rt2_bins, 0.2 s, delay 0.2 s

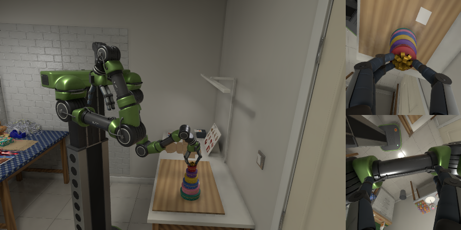R 272 -206 1519, 0 0 -100, 100 0 0, 126, tips 0 -75 146, 12 74 147, -12 74 147. L 522 328 1062, 1 -1 -100, 70 71 0, 37, tips 0 27 145, 12 -27 146, -12 -26 147. Base. Camera 1042 -834 1742, -49 83 -27, 85 52 4

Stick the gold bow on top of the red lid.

0 128 128 128 128 128 128 0 128 128 128 128 128 128 128 128 128 128 128 128 128 128 128 164 128 130 128 128 125 128 128 126 128 128 128 128
